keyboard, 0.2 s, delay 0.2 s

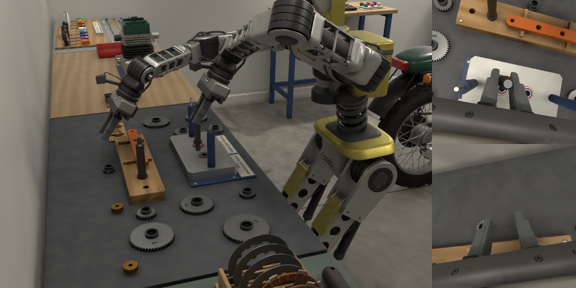R -329 552 1276, -53 82 -21, -36 1 93, 33. L -61 491 1229, -48 86 -15, -29 0 96, 16. Base. Camera 648, -1 42 91, 100 1 0

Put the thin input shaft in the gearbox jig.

L> d1 w1 x16
